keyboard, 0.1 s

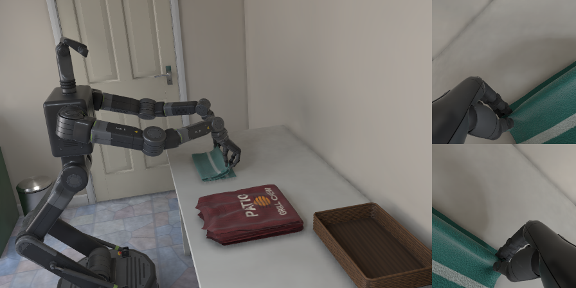R 11 805 1716, -20 98 -4, 96 20 19, 0, tips 16 35 126, 22 49 125, 5 51 126, -12 47 122, -28 49 109. L -42 806 1962, -21 98 -4, -96 -21 -19, 1, tips 14 -35 125, 21 -50 126, 5 -50 126, -12 -47 121, -28 -49 109. Base. Camera 1667, -2 38 93, 100 7 0

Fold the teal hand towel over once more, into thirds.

R> d2 x1 L> d3 f1 w1 x1
